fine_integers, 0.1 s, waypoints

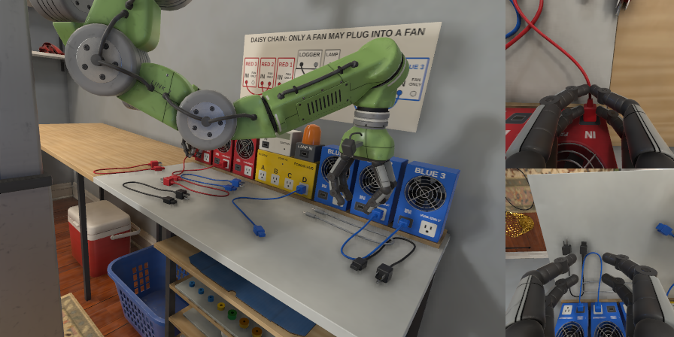R 371 -455 153, 9 0 -100, 0 100 0, 37, tips 18 -26 146, 18 27 146, -18 26 147, -18 -26 146. L 604 375 51, 1 1 -100, 0 100 1, 0, tips 18 6 147, 18 -7 147, -18 -15 146, -18 17 145. Base. Camera -190 -640 344, 75 62 -26, 65 -75 9
37096,-45499,15285,40,30556,-66,3709,1834,-2645,14650,1842,2664,14640,-1842,2611,14680,-1842,-2623,14649,60448,37487,5110,-10,31343,84,0,1838,625,14664,1842,-748,14690,-1842,-1523,14562,-1842,1690,14549,0,0,0

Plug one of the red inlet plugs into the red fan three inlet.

37070,-45570,15253,51,30535,-92,3706,1830,-2653,14648,1842,2633,14633,-1842,2671,14667,-1842,-2653,14637,60509,37468,5079,45,31452,46,3903,1842,2779,14615,1842,-2651,14624,-1842,-2712,14693,-1842,2727,14686,17,6,-8
